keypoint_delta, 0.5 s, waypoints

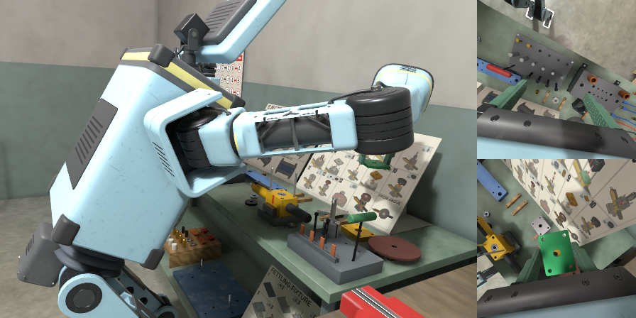R 376 204 918, 1 93 36, 100 -1 0, 57. L -120 152 1411, 0 100 0, -65 0 76, 110. Base. Camera 407, 2 24 97, 100 -7 0

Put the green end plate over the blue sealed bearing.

R347515541476500460441501521 L500500500 B500500500
